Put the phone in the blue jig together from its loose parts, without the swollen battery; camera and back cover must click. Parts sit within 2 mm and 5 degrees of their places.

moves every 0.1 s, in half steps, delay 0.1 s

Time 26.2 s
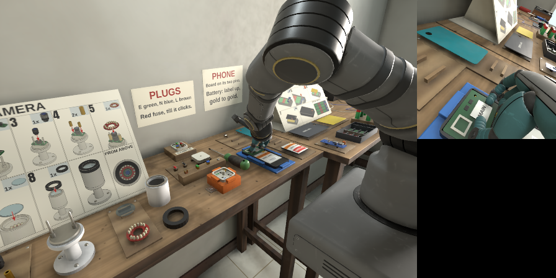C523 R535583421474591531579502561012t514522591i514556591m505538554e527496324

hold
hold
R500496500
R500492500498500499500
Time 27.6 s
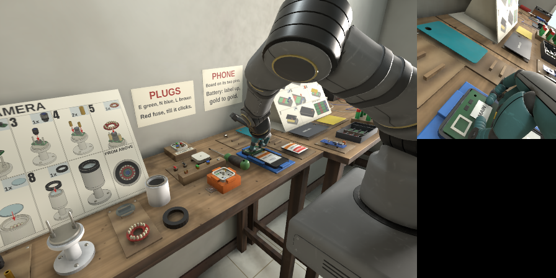C523 R535582421478594525580502561012t514522591i514556591m505538554e527496325

R500502500
R502506501504500505500
R501510503
R501512503
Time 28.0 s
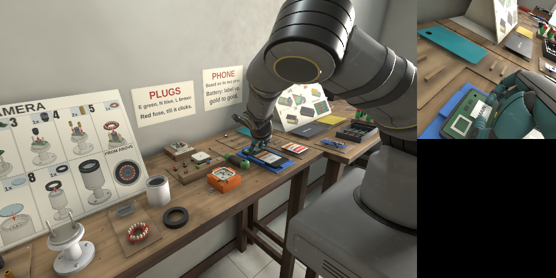C523 R535582421475592530579502561012t514522591i514556591m505538554e527496324

hold
R500504500
hold
hold
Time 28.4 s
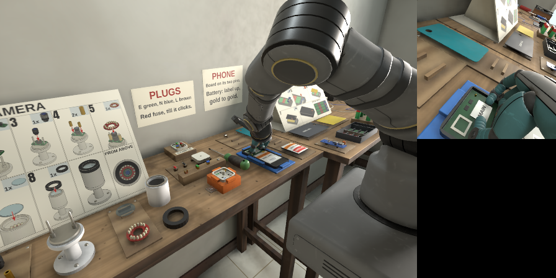C523 R535584421474592530579502561012t514522591i514556591m505538554e526497325

Rt500503499i500497499
Rt499500500i500499500
Rt500499500i500501500
Rt500498500i500502500
Rt500497500i500503500
hold
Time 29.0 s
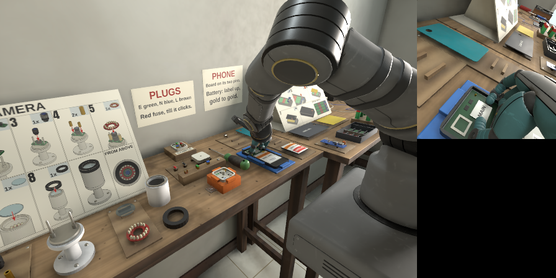C523 R535584421475592530579502561014t514521591i514557591m505538554e526497324

Ri500502500
Ri500502500
Ri499502500
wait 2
R499480506498500499500t500505500i500496501m500499509
R492460514496500498500
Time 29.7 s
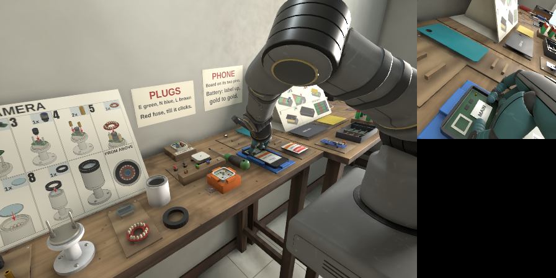C523 R535584421475592530579502561017t514520591i514560591m505538554e526497324

R475452541496500495500t500503500i500497500
R459464567494502494500t500501499i500498499m500500502
R443484594493502492500t500499500i500498500e482534576
R434498605492502493500t500498500i500499500e481546594
